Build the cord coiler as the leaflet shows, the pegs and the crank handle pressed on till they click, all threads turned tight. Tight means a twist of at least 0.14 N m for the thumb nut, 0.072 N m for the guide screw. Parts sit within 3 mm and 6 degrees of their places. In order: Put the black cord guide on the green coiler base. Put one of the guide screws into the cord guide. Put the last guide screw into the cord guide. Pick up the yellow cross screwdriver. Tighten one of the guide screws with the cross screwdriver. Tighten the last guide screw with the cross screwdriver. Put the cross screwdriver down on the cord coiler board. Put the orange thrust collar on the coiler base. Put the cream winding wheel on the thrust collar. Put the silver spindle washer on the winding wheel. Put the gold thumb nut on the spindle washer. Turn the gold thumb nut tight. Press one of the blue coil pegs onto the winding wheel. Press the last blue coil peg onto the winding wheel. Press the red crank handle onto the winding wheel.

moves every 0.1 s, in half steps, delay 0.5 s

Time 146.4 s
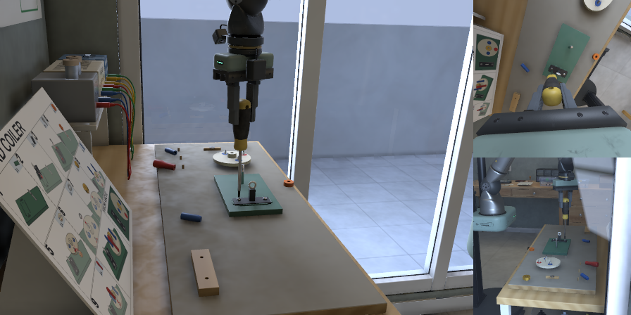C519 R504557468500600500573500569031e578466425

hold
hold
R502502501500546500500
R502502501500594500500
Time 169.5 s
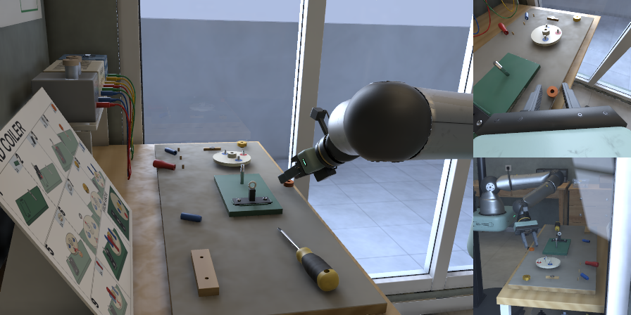C519 R533599503449564558575500566040e545534384

R500500500500500500460
hold
hold
hold
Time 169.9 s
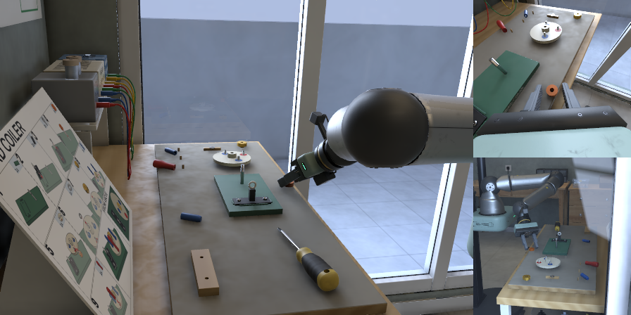C519 R533600503449564558575500566040e545535385

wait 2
R499492497
R493484495500498500500
R476472489500492500500
R458462481500486500500e510472484
R444456473500482500500e512468483
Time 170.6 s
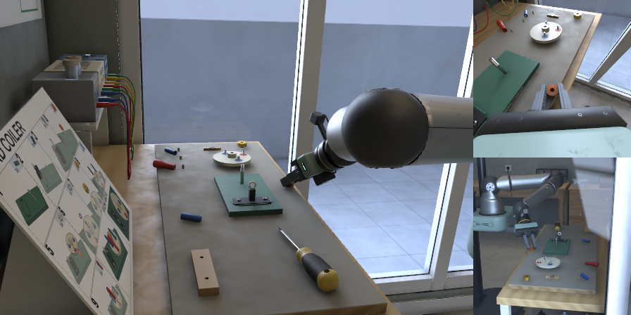C519 R533600503449564558575500566022e545535385

R433456468500478500500e514462486
R431458467500478500500e513466488
R439460470500480500500e512472491
R455470477500484500500
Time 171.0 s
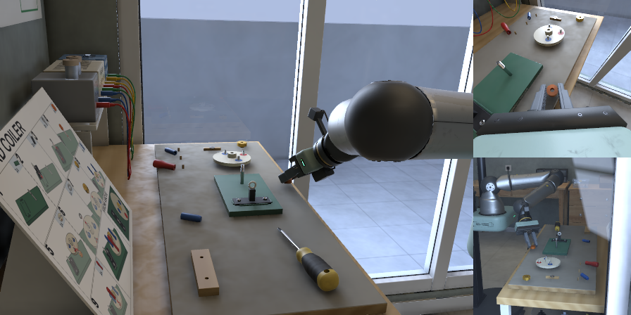C519 R529595501447564555572500569022e547530383

R471482485499490502500
hold
R496498499500498500500
hold
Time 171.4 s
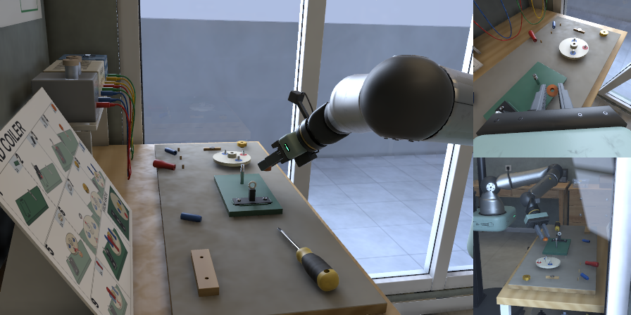C519 R515586494439564546560500580022e550523380

hold
R496500505
R488500509
R483502511
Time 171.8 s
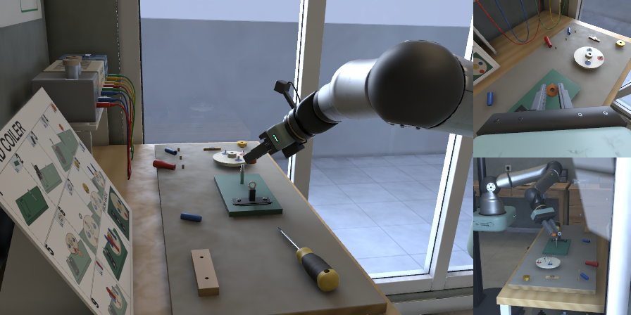C519 R510582491436564542555500584022e550521379

R481504512
R484510509
R492512504
R497512501
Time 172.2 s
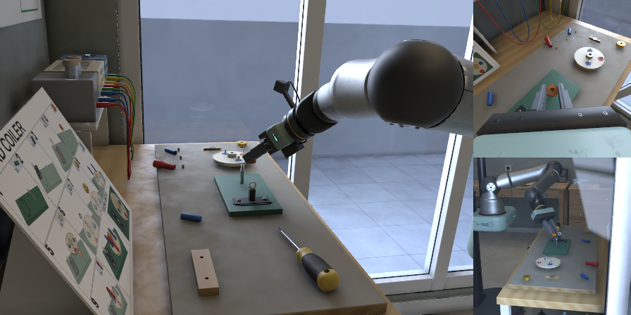C519 R509582492436564542555500584022e550521380

R499512502
R500508500
R500504500
hold
